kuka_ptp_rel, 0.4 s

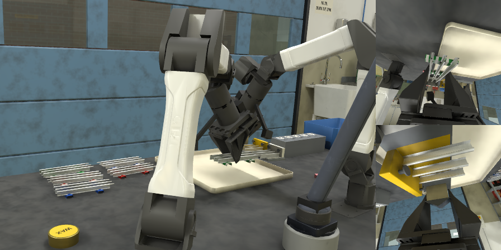R joints 15 -3 115 33 102 20, 413 -227 103, 58 -6 -81, 15 99 3, 44. L joints 52 21 88 45 67 -38, 297 -75 96, -6 -56 -83, 99 -11 0, 37. Camera -381 620 366, 76 -62 -20, -62 -78 5

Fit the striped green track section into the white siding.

R: PTP_REL {A1 0.16, A2 0.00, A3 -0.01, A4 -0.10, A5 -0.09, A6 0.21}
R: GRIP(34.2)
L: PTP_REL {A1 0.07, A2 0.37, A3 -0.54, A4 0.22, A5 -0.11, A6 -0.32}
L: GRIP(27.4)
